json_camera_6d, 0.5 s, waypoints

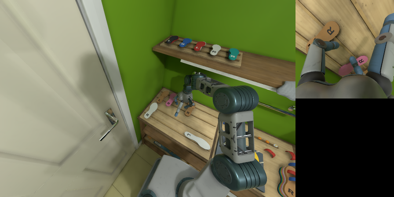R 278 54 817, 1 64 76, -85 -40 35, 52, tips 0 -35 157, 124 0 138, 0 35 157, -124 0 138. Base. Camera 1496, 0 -64 -77
{"arm": {"position": [0.278, 0.054, 0.817], "rotation": [-0.533, 0.652, -0.539, -0.846, -0.400, 0.352], "gripper": 0.052, "thumb": [0.000, -0.035, 0.157], "index": [0.124, 0.000, 0.138], "middle": [0.000, 0.035, 0.157], "ring": [-0.124, 0.000, 0.138]}, "base": [0.000, 0.000, 0.000]}

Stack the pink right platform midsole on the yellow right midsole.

{"arm": {"position": [0.212, -0.001, 0.885], "rotation": [-0.517, 0.659, -0.546, -0.856, -0.394, 0.335], "gripper": 0.051, "thumb": [0.000, -0.036, 0.158], "index": [0.124, 0.000, 0.138], "middle": [0.000, 0.035, 0.158], "ring": [-0.124, 0.000, 0.138]}, "base": [0.000, 0.000, 0.000]}
